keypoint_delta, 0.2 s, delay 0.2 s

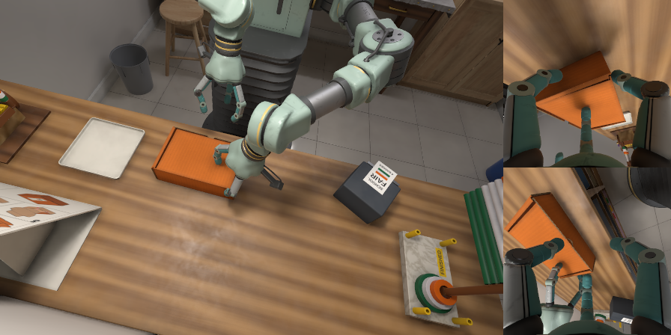R -26 507 463, -7 96 -26, 96 13 23, 78, tips 0 -47 146, 41 23 146, -41 24 146. L 10 568 294, -27 96 8, -16 4 -99, 81, tips 0 48 146, 43 -25 147, -41 -26 146. Base. Camera 633, 9 87 49, 99 -11 0

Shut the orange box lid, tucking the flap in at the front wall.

R499499500495500499504501501t500500500i500500500m500500500 L492501501515503501514504492t500500500i500500500m498504501 B500500500
